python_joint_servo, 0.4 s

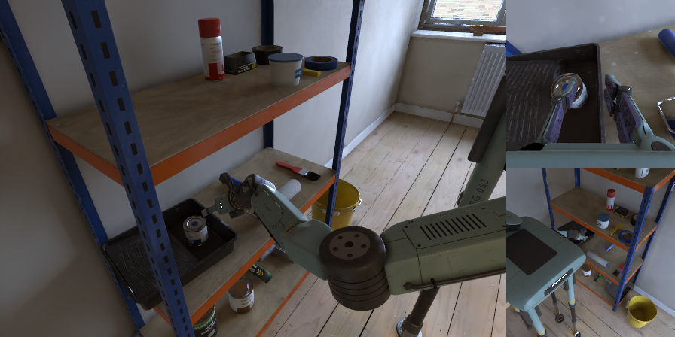R joints 42 73 100 76 144 40 -41, 308 -759 114, 2 -76 -65, -97 14 -18, 47. Torso joints 618. Camera 777 -176 739, -64 -55 -54, -64 77 -4
arm.servo_j([0.737, 1.280, 1.739, 1.328, 2.515, 0.691, -0.722])
arm.gripper.move(0.047)
torso.move(0.618)

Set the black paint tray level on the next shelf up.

arm.servo_j([0.786, 1.273, 1.743, 1.357, 2.613, 0.790, -0.786])
arm.gripper.move(0.030)
